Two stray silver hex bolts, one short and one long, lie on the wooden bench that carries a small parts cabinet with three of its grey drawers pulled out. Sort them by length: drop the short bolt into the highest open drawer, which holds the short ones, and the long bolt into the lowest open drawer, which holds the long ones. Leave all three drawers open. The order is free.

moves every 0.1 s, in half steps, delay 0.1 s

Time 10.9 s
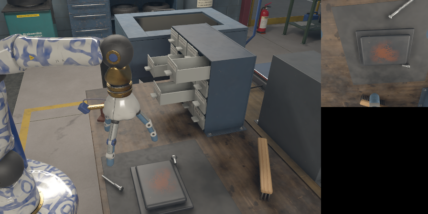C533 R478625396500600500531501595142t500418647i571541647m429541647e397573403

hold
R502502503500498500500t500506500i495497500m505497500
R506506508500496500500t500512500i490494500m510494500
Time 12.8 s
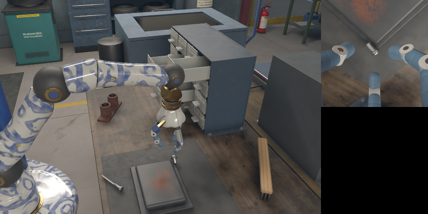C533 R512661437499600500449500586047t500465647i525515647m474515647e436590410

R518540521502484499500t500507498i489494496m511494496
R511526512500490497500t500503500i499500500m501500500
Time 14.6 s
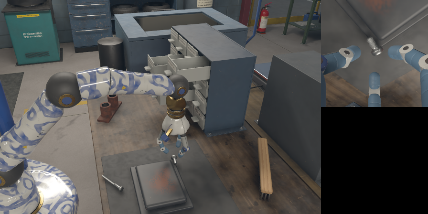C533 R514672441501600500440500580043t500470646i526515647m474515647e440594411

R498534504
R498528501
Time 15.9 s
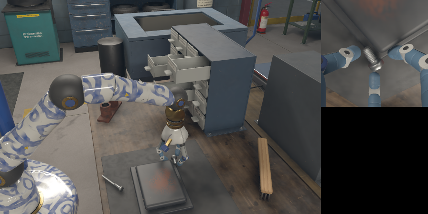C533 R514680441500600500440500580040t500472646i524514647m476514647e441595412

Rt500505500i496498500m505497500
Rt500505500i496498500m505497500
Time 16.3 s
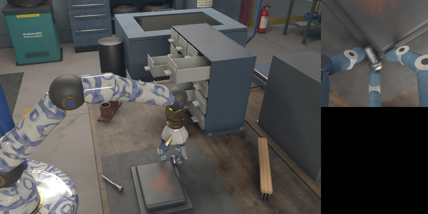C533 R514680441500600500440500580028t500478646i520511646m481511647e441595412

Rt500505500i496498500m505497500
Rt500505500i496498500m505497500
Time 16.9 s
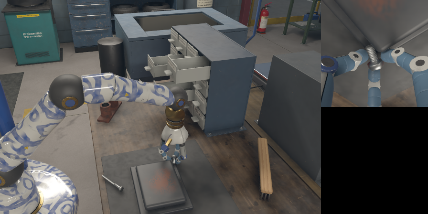C533 R514680441500600500440500580018t500482646i516509646m487507647e441595412

hold
Ri490495495
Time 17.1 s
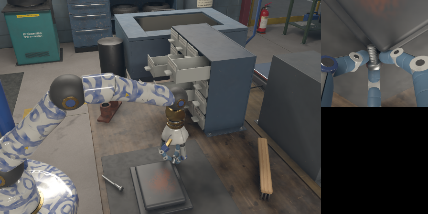C533 R514681441500600500440500580012t500486645i513507644m488506645e441595412

hold
hold
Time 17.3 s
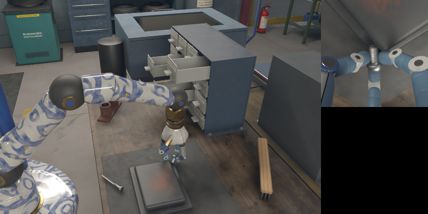C533 R514680441500600500440500580012t500486645i513507645m488506645e441595412

R500492500t500505498i493497497m510495495
R500482500t500504498i495498498m508497496
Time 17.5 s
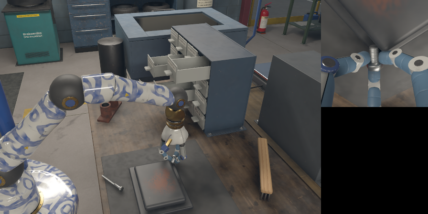C533 R514680441500600500440500580012t500486645i513507645m488506645e441595412

R500464503
R500450507
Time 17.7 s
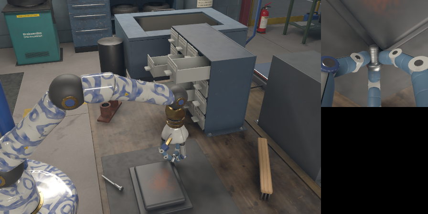C533 R514678441500600500440500580012t500486645i513507645m488506645e440594412

R502438513502500499500m507496496
R504430519506502495500
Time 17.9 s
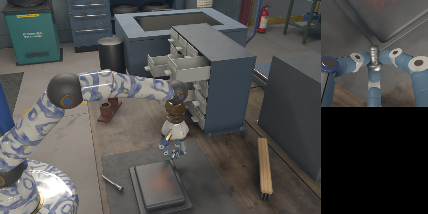C533 R514672442501600500440500580012t500486645i513507645m489506645e439594412

R503422525510508487500
R503414528517512480500t500505497i492497496m510495495
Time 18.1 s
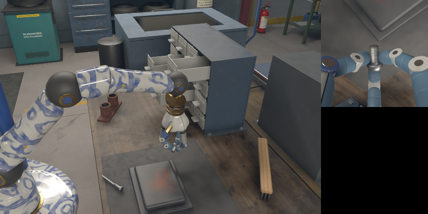C533 R515664445503600503441500581012t500486645i513507645m488506645e437591412

R504404532521514477500t500507497i491497495m511494494
R506400535521514477500i490496495
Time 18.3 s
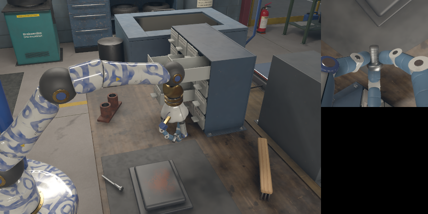C533 R516655448512599509445499583012t500486645i513507645m488506645e432587411

R507400537521514477500
R505400536521514477500i491496496m512494494
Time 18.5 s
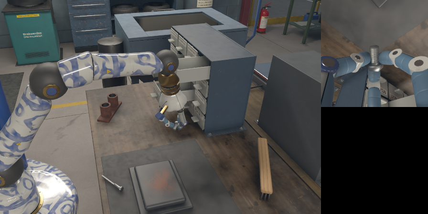C533 R517644452521597516449497586012t500486645i513507644m488506645e427585411

R505398536522514476500
R505400536519514476500
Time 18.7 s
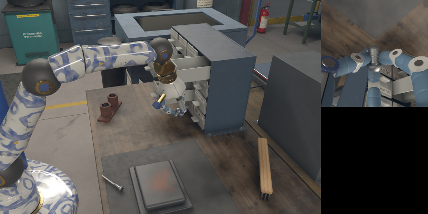C533 R518633456530593522454494588012t500486645i513507645m488506646e423582411

R506400535519514476500
R506400535521512474500
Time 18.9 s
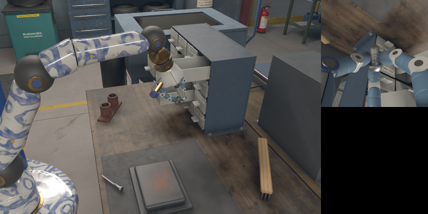C533 R519622460539588526458492590012t500486645i513507645m488506646e420581411

R507402537522512476500
R506408538521514477500
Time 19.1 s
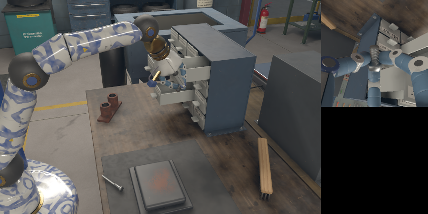C533 R520611464548582531461489591012t500486645i513507645m489506646e417579412

R508424541521514477500
R509442546519512478500
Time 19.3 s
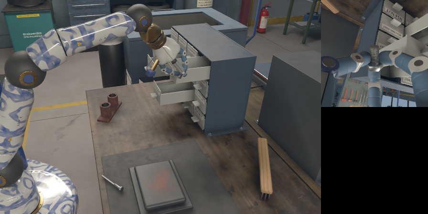C533 R521602469556575534465485592012t500486645i513507645m489506646e415579413

R515462561512508486500
R520478577
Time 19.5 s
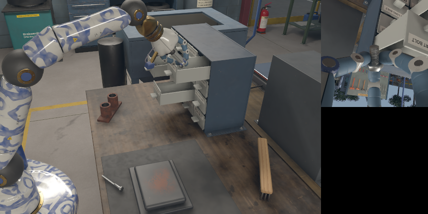C533 R522596474563569536467481593012t500486645i513507645m489506646e416579415

R523500588t500505497i492497496m510495494
R522514586t500507497i491496495m512494493
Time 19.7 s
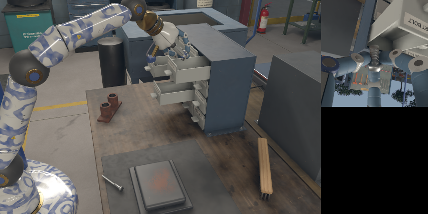C533 R524594483563568536468481593012t500486645i513507645m489506646e422583421

R519518573
R516516558
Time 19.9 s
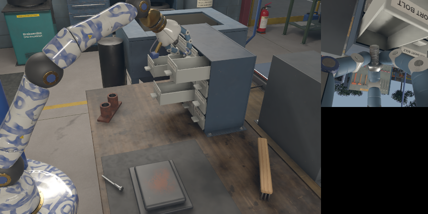C533 R526596492563568536468481593011t500486645i513507645m489506646e427588427

R510510540
R505506524t500503498i495499498m508496496
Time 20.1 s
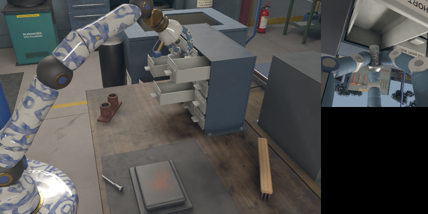C533 R528598498563568536468481593011t500486645i513507645m489506646e430591431

R503502510
hold
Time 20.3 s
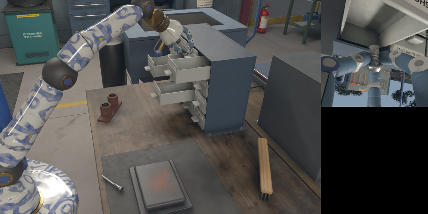C533 R528599500564568536467481593012t500486645i513507645m489506646e431592432

R500498500
hold
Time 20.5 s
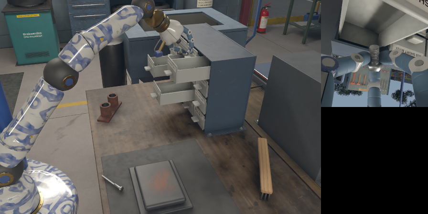C533 R528599500564568536467481593012t500486645i513507645m488506646e431592432

hold
R503506500
R508514501
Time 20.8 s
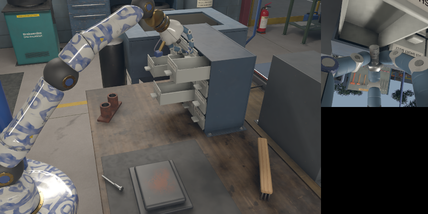C533 R528599500564568536467481593012t500486645i513507645m488506646e431592432

R515528504
R519538506
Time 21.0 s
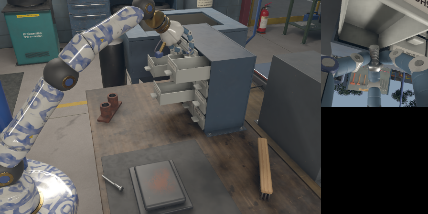C533 R529601500564568536467481593012t500486645i513507645m488506646e431592432

R522540506
R521538504
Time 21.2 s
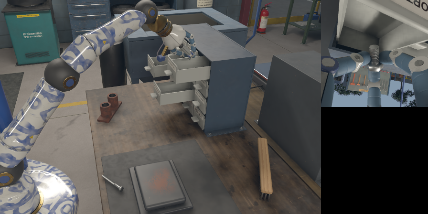C533 R531605501564568536467481593012t500486645i513507645m488506646e432593432

R515530504
R510518503
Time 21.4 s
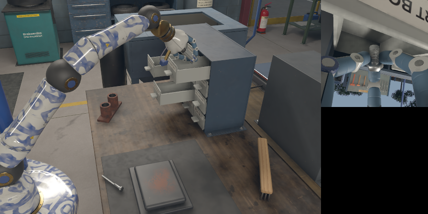C533 R534609502564568536467481593012t500486645i513507645m488506646e433594432

R504508502
R503502500
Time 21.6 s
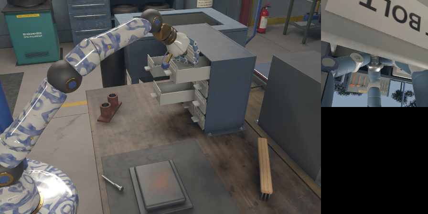C533 R534611502564568536467481593012t500486645i513507645m488506646e433594432

hold
hold
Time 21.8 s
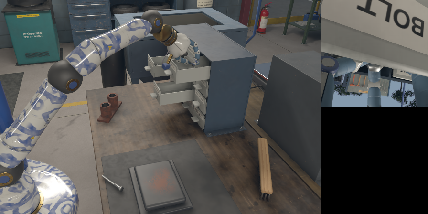C533 R535611502564568536467481593012t500486645i513507645m488506646e433594432

Rt500503499i496499498m506497496
Rt500501500i499500500m502499499
Rt500499500i501500500m499500500
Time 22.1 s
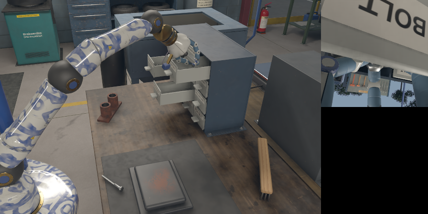C533 R535611502564568536467481593012t500486645i513507645m488506646e433594432

Rt500499500i501501500m499501500
Rt500498500i502501500m499501500
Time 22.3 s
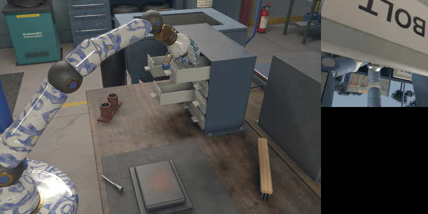C533 R535611502564568536467481593014t500485645i514508645m487507646e433594432

Rt500497500i502502500m498501500
Rt500494500i505503500m494503500
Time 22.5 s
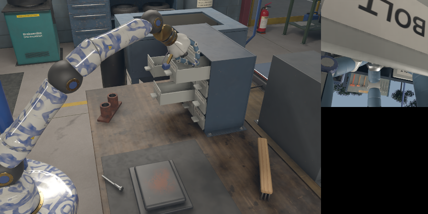C533 R535611502564568536467481593016t500484645i515508645m487507646e433594432

Rt500494501i505503501m493504501
hold
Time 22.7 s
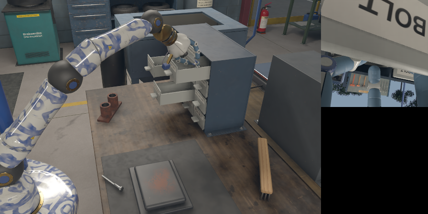C533 R535611502564568536467481593022t500480645i517510645m484509646e433594432

Rt500497501
hold
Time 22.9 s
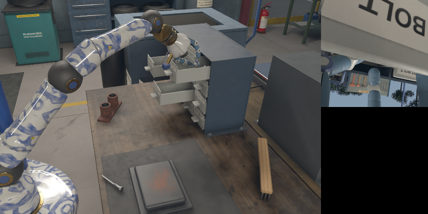C533 R535611502564568536467481593029t500478646i520511646m480511647e433594432

Rm499501500
hold
hold
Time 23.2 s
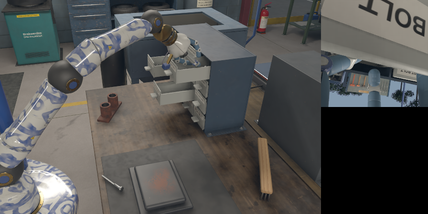C533 R535611502564568536467481593031t500476646i520511646m479512647e433594432

R496492498
R490484497
R481468494
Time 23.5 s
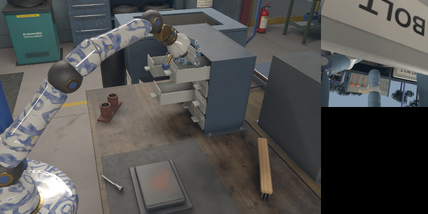C533 R534610502564568536467481593031t500476646i520511646m479512647e433594432

R471454491
R462446489500500503500
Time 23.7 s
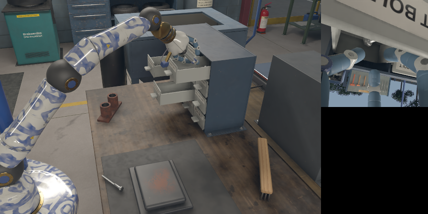C533 R532606501564568536467481593031t500476646i520511646m479512647e431592431

R453448487500502503500
R444458485502512509500
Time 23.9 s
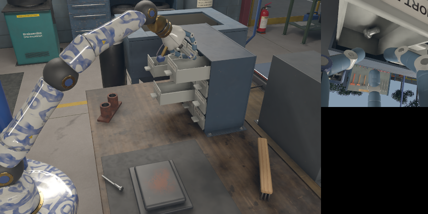C533 R528600500563569536468481593031t500476646i520511646m479512647e429590431

R434468482504522515500
R426476478504530519500
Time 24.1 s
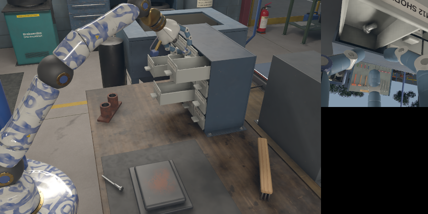C533 R521596498563570533474479594031t500476646i520511646m479512647e425587430

R420484472503532520500
R417500459503530520500
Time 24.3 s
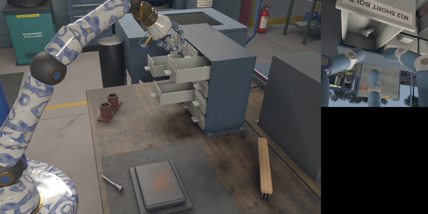C533 R513594495561574528486476596031t500476646i520511646m479512647e419584429

R422518446504530519500t500497500i503502501m498502500
R436530440504530519500t500496500i504503501m497502500
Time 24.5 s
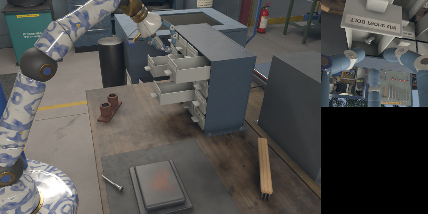C533 R505595491559578522498474597031t500476646i520511646m479512647e412579425

R454536445503530520500m497502500
R467546445503530520500
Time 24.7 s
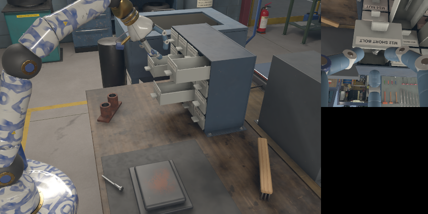C533 R498598484556581517511472595037t500473646i523513647m477513647e407577421

R467552439504532522500
R467560432504530522500
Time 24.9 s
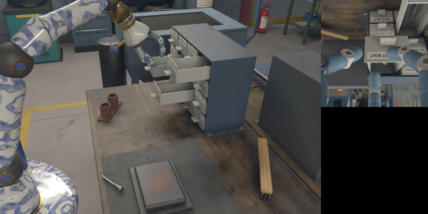C533 R495604478552585512523472593039t500472646i524514647m476514647e403575418

R472566429503530520500
R472570426503528518500
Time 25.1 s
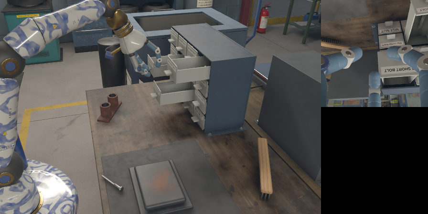C533 R491610470546588508536473589039t500472646i524514647m476514647e399574415

R472570426503528518500
R473570423504528519500
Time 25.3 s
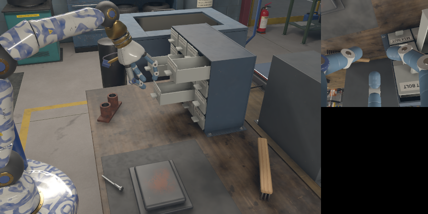C533 R488618462542591505546474585039t500472646i524514647m476514647e395573412

R474572425504528519500
R474572425503528518500
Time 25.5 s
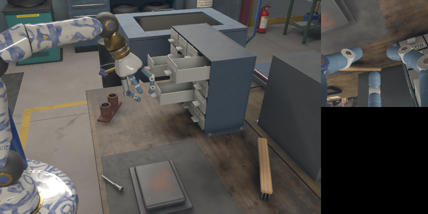C533 R485626454536593503557476579039t500472646i524514647m476514647e392573410

R472570426502528519500
R472570426503528520500
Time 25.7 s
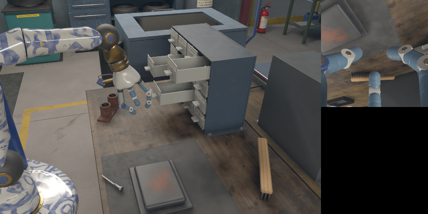C533 R482634446530595501566478572039t500472646i524514647m476514647e390572408

R474570425504528519500
R476566431504530519500
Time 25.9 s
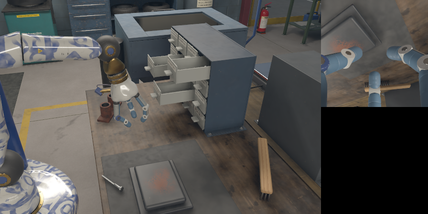C533 R479642438523597499575483564039t500472646i524514647m476514647e389572407

R479558438504530519500
R481556444503528518500
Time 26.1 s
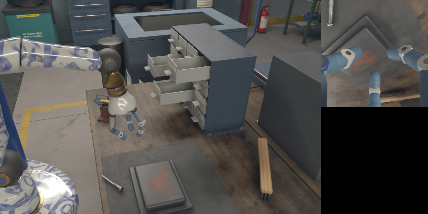C533 R476648430517599499582487555039t500472646i524514647m476514647e390572407

R481556444502524516500
R479560441502520513500
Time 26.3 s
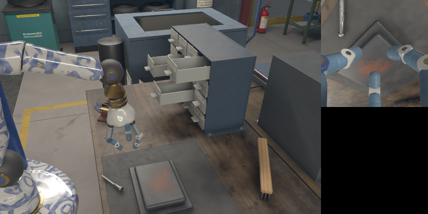C533 R474655424511599499588491547039t500472646i524514647m476514647e391572406

R479566438503518510500
R482560449502514509500
